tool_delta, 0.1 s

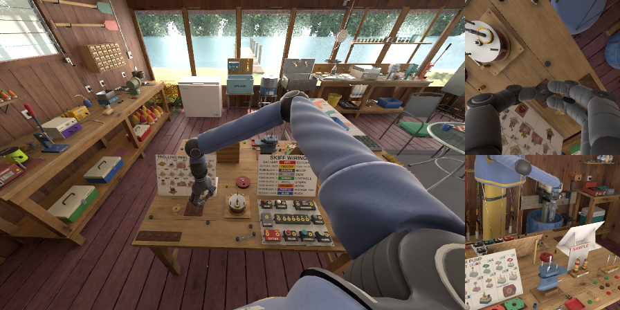R -158 751 514, -1 100 0, -70 -1 -71, 17, tips 0 -21 158, 15 18 159, -15 19 160. Base. Camera 939, 0 63 77, 100 0 0

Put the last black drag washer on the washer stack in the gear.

R534440500500501500485t500503499i500498499m500498500 B500500500
